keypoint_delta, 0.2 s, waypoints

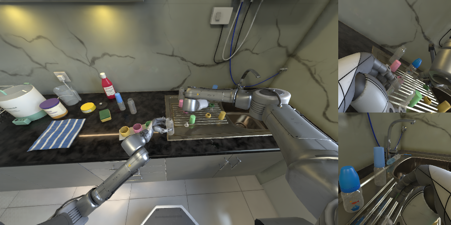R 223 553 642, 4 79 61, 96 -20 19, 51, tips 13 17 134, 26 84 136, 7 84 135, -11 43 71. L 2 513 413, 93 31 21, 23 0 -97, 33, tips 14 -25 134, 25 -74 135, 7 -75 135, -11 -74 131. Camera 1470, 0 70 71, 100 0 0

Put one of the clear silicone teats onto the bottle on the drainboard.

R501502500496501500505499501t500500500i500501500r500500499 L500500500497500514504500486t503459483i497523492m499513496r500506498
